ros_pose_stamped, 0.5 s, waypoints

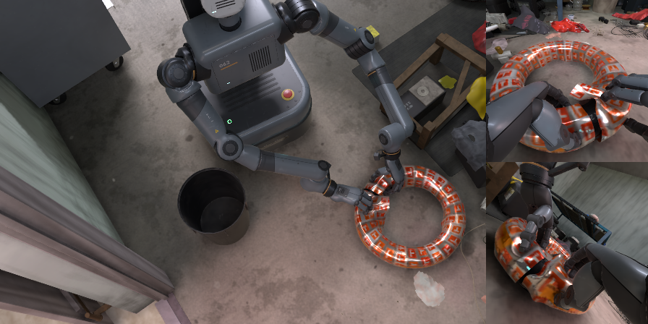R 594 196 70, 44 33 -83, 59 60 55, 41, tips 17 13 124, 26 70 125, 6 70 124, -14 64 121. L 557 292 59, 1 -56 -83, -86 -43 28, 51, tips 17 -8 123, 26 -73 124, 6 -79 125, -16 -89 121. Camera 1061 -191 1995, -39 3 -92, 40 91 -14
right_pose: {position: {x: 0.5936, y: 0.1965, z: 0.0697}, orientation: {x: 0.375, y: 0.881, z: 0.247, w: 0.146}}
right_gripper: {position: 0.0407}
right_thumb: {thumb_x: 0.0166, thumb_y: 0.0130, thumb_z: 0.1237}
right_index: {index_x: 0.0256, index_y: 0.0702, index_z: 0.1250}
right_middle: {middle_x: 0.0056, middle_y: 0.0703, middle_z: 0.1243}
right_ring: {ring_x: -0.0141, ring_y: 0.0641, ring_z: 0.1212}
left_pose: {position: {x: 0.5574, y: 0.2923, z: 0.0594}, orientation: {x: 0.833, y: -0.469, z: 0.150, w: 0.253}}
left_gripper: {position: 0.0507}
left_thumb: {thumb_x: 0.0168, thumb_y: -0.0084, thumb_z: 0.1234}
left_index: {index_x: 0.0259, index_y: -0.0727, index_z: 0.1245}
left_middle: {middle_x: 0.0056, middle_y: -0.0786, middle_z: 0.1252}
left_ring: {ring_x: -0.0163, ring_y: -0.0888, ring_z: 0.1210}

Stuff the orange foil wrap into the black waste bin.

right_pose: {position: {x: 0.5932, y: 0.1945, z: 0.0685}, orientation: {x: 0.375, y: 0.882, z: 0.245, w: 0.145}}
right_gripper: {position: 0.0198}
right_thumb: {thumb_x: 0.0171, thumb_y: 0.0222, thumb_z: 0.1228}
right_index: {index_x: 0.0244, index_y: 0.0593, index_z: 0.1233}
right_middle: {middle_x: 0.0056, middle_y: 0.0654, middle_z: 0.1243}
right_ring: {ring_x: -0.0139, ring_y: 0.0593, ring_z: 0.1212}
left_pose: {position: {x: 0.5544, y: 0.2920, z: 0.0532}, orientation: {x: 0.836, y: -0.465, z: 0.148, w: 0.252}}
left_gripper: {position: 0.0354}
left_thumb: {thumb_x: 0.0178, thumb_y: -0.0254, thumb_z: 0.1224}
left_index: {index_x: 0.0259, index_y: -0.0668, index_z: 0.1235}
left_middle: {middle_x: 0.0056, middle_y: -0.0698, middle_z: 0.1235}
left_ring: {ring_x: -0.0165, ring_y: -0.0881, ring_z: 0.1210}
